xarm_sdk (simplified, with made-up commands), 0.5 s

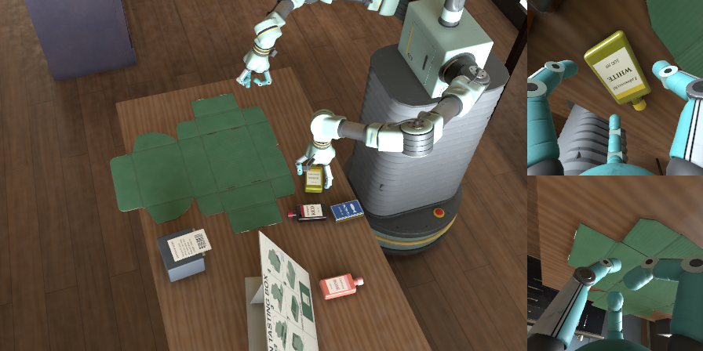R 665 -177 105, 30 0 -95, 0 100 0, 9, tips 0 0 146, 16 10 108, -16 9 108. L 548 234 47, 0 0 -100, 94 -35 0, 101, tips 0 58 147, 51 -29 147, -51 -29 147. Base. Camera 1092 1308 1586, -19 -58 -80, -95 30 1
right.set_servo_cartesian([665.5, -176.6, 104.7, 180.0, 17.6, -180.0])
right.set_gripper_position(56)
right.move_thumb(0.0, 0.1, 146.3)
right.move_index(16.1, 9.9, 108.4)
right.move_middle(-16.5, 9.4, 108.0)
left.set_servo_cartesian([547.6, 233.6, 46.6, -179.8, -0.2, 69.3])
left.set_gripper_position(604)
left.move_thumb(0.0, 58.3, 146.6)
left.move_index(50.7, -29.1, 146.8)
left.move_middle(-50.6, -29.5, 146.9)
base.move(0.0, 0.0, 0.0)

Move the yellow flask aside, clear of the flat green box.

right.set_servo_cartesian([665.2, -176.4, 104.9, 180.0, 17.6, -180.0])
right.set_gripper_position(55)
right.move_thumb(0.0, -0.6, 147.1)
right.move_index(16.2, 10.0, 108.3)
right.move_middle(-16.6, 9.4, 107.9)
left.set_servo_cartesian([547.7, 233.3, 22.6, -179.9, -0.2, 69.3])
left.move_thumb(0.0, 58.6, 146.6)
left.move_index(50.5, -29.9, 146.7)
left.move_middle(-50.5, -29.3, 146.8)
base.move(0.0, -0.1, 0.0)
